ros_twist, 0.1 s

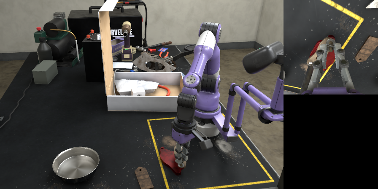R 168 254 75, 0 0 -100, 88 47 0, 13. Camera 385 883 658, -12 -87 -48, -99 14 0

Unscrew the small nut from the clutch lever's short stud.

twist: {linear: {x: 0.000, y: 0.000, z: 0.003}, angular: {x: 0.00, y: 0.00, z: 2.23}}
gripper: {position: 0.010}
